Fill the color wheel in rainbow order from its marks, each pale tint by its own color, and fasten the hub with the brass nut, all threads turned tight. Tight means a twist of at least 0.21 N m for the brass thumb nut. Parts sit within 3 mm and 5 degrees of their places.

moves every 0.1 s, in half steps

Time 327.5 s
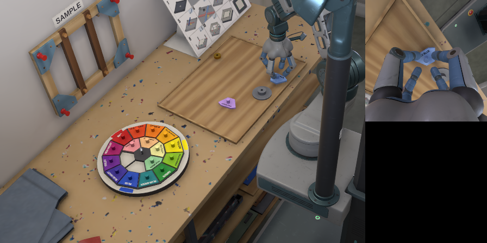C546 R547836623500600500445500416041t500470657i531500658m500530657r470500657e571720578

R498516499t500506500i494500500m500495500r506500500
R498530499t500512500i488500500m500489500r512500500
R498528499t500512500i488500500m500489500r512500500
R500516500t500511500i488500500m500489500r512500500
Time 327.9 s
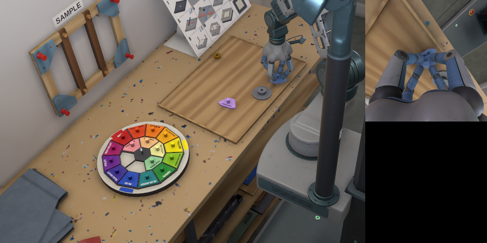C546 R547841623500600500445500416023t500480658i522500658m500522657r479500658e570722580

Rt500503499i496500498m500497499r504500498
R500502500t500506497i491500496m500492496r509500496
Rt500501500i498500500m500499500r501500500
Rt500503500i495500499m500496499r505500499
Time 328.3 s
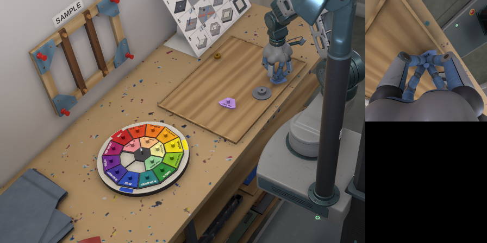C546 R547841623500600500445500416012t500485656i515500656m500516656r485500656e570722581

Rt500506498i491500496m500491497r509500496
R500498500t500507496i488500494m500489495r512500494
R500492500
R500484500
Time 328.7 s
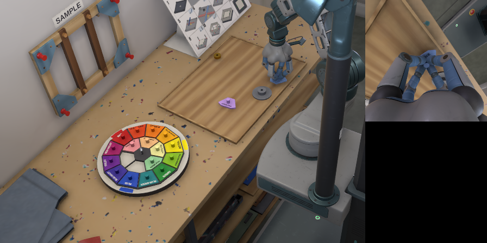C546 R547841623500600500445500416009t500487656i514500657m500515656r486500656e570722580

R500468500
R497454497
R485448489500504500500
R469450478500508500500
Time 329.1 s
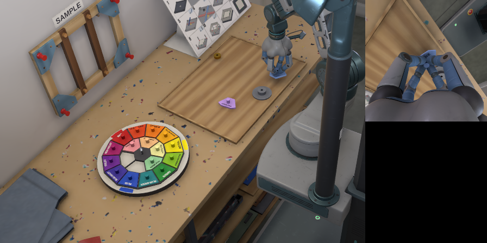C546 R547834623500600500445500417009t500487656i514500657m500515656r486500656e572719575

R448464464500520500500
R432478449498534499500
R412490434498548499500
R398496425498556499500
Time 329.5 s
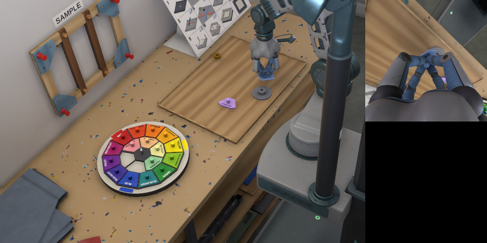C546 R535827614500600500430500428009t500487656i514500657m500515656r486500656e568716569

R393500421500562500500
R392500419500564500500e449502488
R392500419500564500500e447504489
R392500419499564502500e440506491
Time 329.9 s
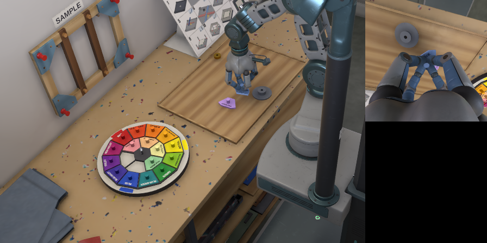C546 R509827595501600501404501471009t500487656i514500657m500515656r486500656e557715566

R392500419497564501500
R392500419497564501500
R392500419499564502500
R392500419500562500500
